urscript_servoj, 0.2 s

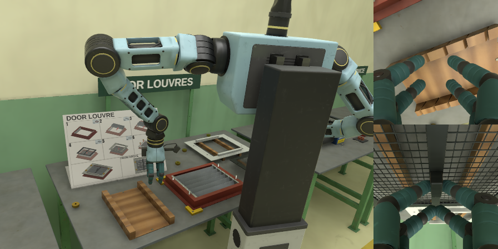R joints -28 45 -21 113 14 -37 -69, 348 -243 72, 51 18 -84, -34 94 0, 8, tips 19 -11 130, 19 13 131, -19 6 128, -19 -5 128. L joints 55 94 -124 134 31 -44 62, 161 331 115, 0 -3 -100, -100 4 0, 28, tips 19 22 131, 19 -22 131, -19 -22 131, -19 22 132. Torso joints 894. Base. Camera -759 504 685, 90 -27 -35, -26 -96 9
servoj([-0.4878, 0.7897, -0.3695, 1.9716, 0.2502, -0.6436, -1.1987]) # right
rq_move(236) # right
set_thumb([0.019, -0.011, 0.130]) # right
set_index([0.019, 0.013, 0.131]) # right
set_middle([-0.019, 0.006, 0.128]) # right
set_ring([-0.019, -0.005, 0.128]) # right
servoj([0.9527, 1.6456, -2.1566, 2.3346, 0.5461, -0.7671, 1.0884]) # left
rq_move(192) # left
set_thumb([0.019, 0.022, 0.131]) # left
set_index([0.019, -0.022, 0.131]) # left
set_middle([-0.019, -0.022, 0.131]) # left
set_ring([-0.019, 0.022, 0.132]) # left
set_torso([0.894])
set_base([0.000, 0.000, 0.0000])

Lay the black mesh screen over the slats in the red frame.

servoj([-0.5195, 0.8027, -0.3453, 2.0703, 0.2325, -0.7136, -1.1693]) # right
rq_move(255) # right
set_thumb([0.019, 0.003, 0.124]) # right
set_index([0.019, -0.009, 0.120]) # right
set_middle([-0.019, -0.008, 0.121]) # right
set_ring([-0.019, 0.009, 0.121]) # right
set_ring([-0.019, 0.023, 0.132]) # left
set_base([0.000, 0.000, -0.0002])
